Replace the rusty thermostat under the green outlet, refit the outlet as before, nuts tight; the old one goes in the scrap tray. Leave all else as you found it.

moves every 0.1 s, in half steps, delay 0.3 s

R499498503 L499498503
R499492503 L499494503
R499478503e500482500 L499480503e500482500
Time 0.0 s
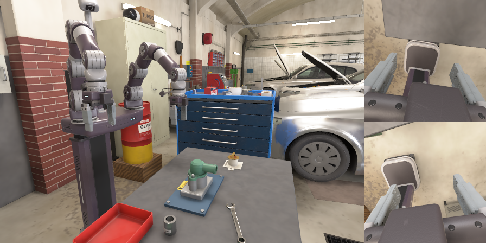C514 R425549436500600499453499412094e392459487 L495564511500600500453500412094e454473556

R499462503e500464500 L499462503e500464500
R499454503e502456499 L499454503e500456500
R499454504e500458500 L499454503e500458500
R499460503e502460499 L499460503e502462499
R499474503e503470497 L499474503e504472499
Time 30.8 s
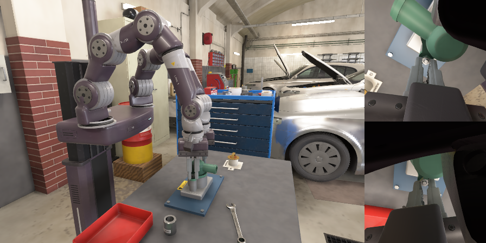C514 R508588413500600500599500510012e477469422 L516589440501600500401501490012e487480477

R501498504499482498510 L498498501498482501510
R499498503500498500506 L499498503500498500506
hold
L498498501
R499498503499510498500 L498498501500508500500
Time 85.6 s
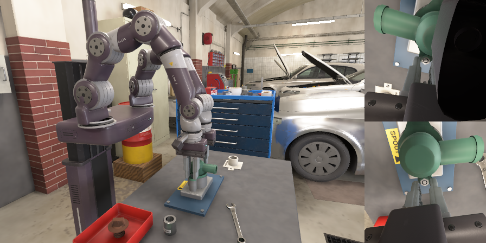C514 R507588413500600500597500477018e475469422 L517589440500600500403500523018e487480477

R503498503500450500500 L494498500498448501500
R499498503500482500500
L499498503500498500500
R496498501500510500500 L499498503500508500500
R494498500500550500500 L503498503500550500500
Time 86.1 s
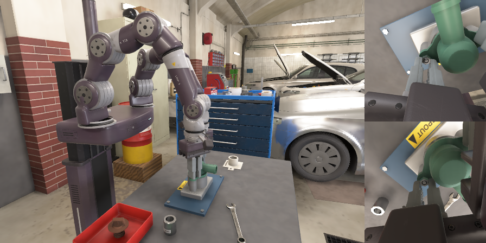C514 R509588414500600500582500557012e476470422 L515589440500600500418500442012e486479477

R489498498500592500500 L506498506500592500500
R487498500500612500500 L508498504500610500500
R487498500498616501500 L509498501501616497500
R487498505498616501500 L508498499499616498500
R488498507500614500500 L508498497499616498500
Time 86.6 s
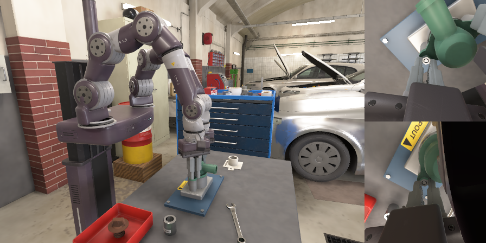C514 R508588413500600500597500526012e476470422 L516589440499600500403499474012e486480477

R490498508501614502500 L507498495499616498500
R491498510501614502500 L504498494499614498500
R493498509500604500500 L502498495499604498500
R495498508500588500500 L501498496500588500500
R496498506500552500500 L499498498500552500500
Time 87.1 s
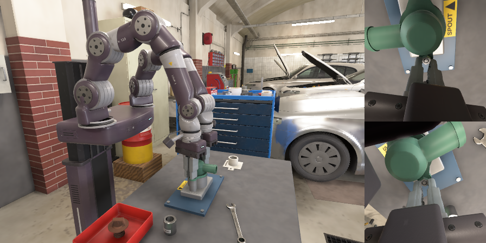C514 R506588414500600499567500426012e475469423 L518589439499600500433499574012e488481477

R497498503500518500510 L498498501500518500510
R496498501500504500506 L497498503500502500506
hold
R499498503
R501498502500490500500 L499498503500492500500
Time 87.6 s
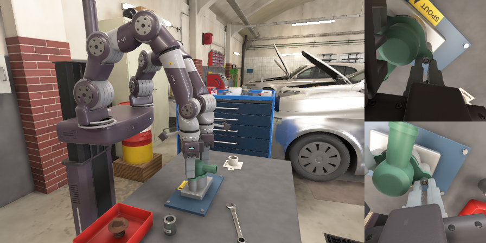C514 R505588416500600500510500400014e475469423 L519589438500600501490499600017e488482476

R501498497500450500500 L498498505500452500500
R502498493500408500500 L497498510500408500500
R504498492500388500500 L493498511500388500500
R504498494500384500500 L491498510500384500500
R508498497500384500500 L489498506500384500500
